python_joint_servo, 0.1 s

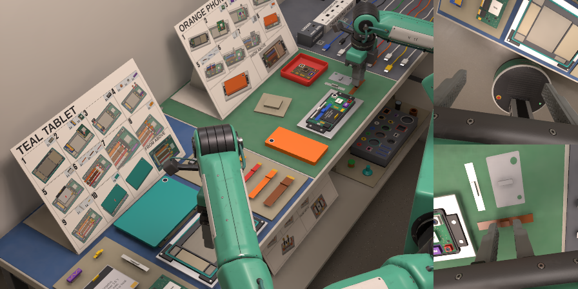R joints -35 73 47 115 -99 104 -153, 379 -582 30, 1 0 -100, -26 -97 0, 22. L joints 111 51 -86 109 -70 104 -119, 511 246 227, 0 0 -100, 0 -100 0, 110. Torso joints 502. Base. Camera 137 1173 1318, 28 -70 -66, -94 -34 -4
right.servo_j([-0.619, 1.266, 0.823, 2.006, -1.732, 1.823, -2.671])
right.gripper.move(0.022)
left.servo_j([1.943, 0.892, -1.508, 1.903, -1.229, 1.821, -2.080])
left.gripper.move(0.110)
torso.move(0.502)
base.move(0.000, 0.000, 0.000)

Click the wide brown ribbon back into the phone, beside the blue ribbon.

right.servo_j([-0.624, 1.260, 0.806, 2.007, -1.744, 1.804, -2.672])
